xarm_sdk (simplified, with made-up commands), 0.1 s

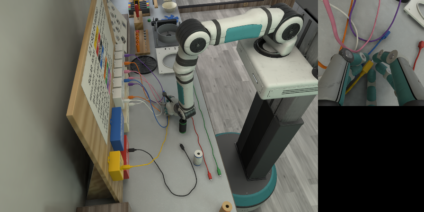R 486 -116 30, 29 -74 -61, -92 -4 -39, 22, tips 0 -19 146, 17 -5 146, 10 14 146, -11 18 145, -25 -9 146. Base. Camera 561 767 1059, -1 -65 -76, -100 8 -5
arm.set_servo_cartesian([485.7, -115.9, 30.3, -147.5, -43.7, -111.5])
arm.set_gripper_position(120)
arm.move_thumb(0.0, -19.3, 145.7)
arm.move_index(17.3, -5.4, 146.1)
arm.move_middle(10.1, 14.0, 146.2)
arm.move_ring(-11.2, 17.7, 145.3)
arm.move_little(-24.9, -8.6, 146.4)
base.move(0.0, 0.0, 0.0)

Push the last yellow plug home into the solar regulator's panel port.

arm.set_servo_cartesian([485.7, -116.1, 39.8, -147.3, -43.8, -111.7])
arm.set_gripper_position(40)
arm.move_thumb(0.0, -13.6, 142.6)
arm.move_index(8.6, -2.4, 141.0)
arm.move_middle(4.5, 6.3, 141.1)
arm.move_ring(-6.5, 9.1, 141.3)
arm.move_little(-13.7, -4.6, 141.4)
